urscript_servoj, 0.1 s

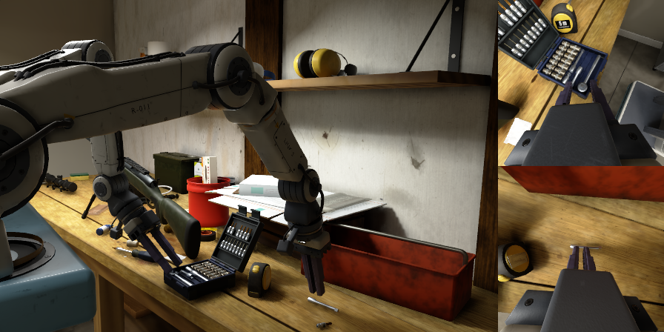R joints -14 69 68 -2 25 4, 879 -43 41, 30 6 -95, 19 -98 0, 7. L joints 32 60 115 -93 -43 7, 680 236 48, 38 -57 -73, -83 -55 -1, 35. Torso joints 879. Camera 260 -639 426, 59 80 -15, 81 -59 1
servoj([-0.2390, 1.2048, 1.1934, -0.0336, 0.4382, 0.0734]) # right
rq_move(231) # right
servoj([0.5509, 1.0446, 2.0143, -1.6182, -0.7519, 0.1135]) # left
rq_move(143) # left
set_torso([0.879])

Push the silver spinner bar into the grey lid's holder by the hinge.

servoj([-0.2492, 1.2695, 1.1130, -0.0417, 0.4665, 0.0987]) # right
rq_move(255) # right
servoj([0.5408, 1.0613, 2.0084, -1.6111, -0.7253, 0.1063]) # left
set_torso([0.878])
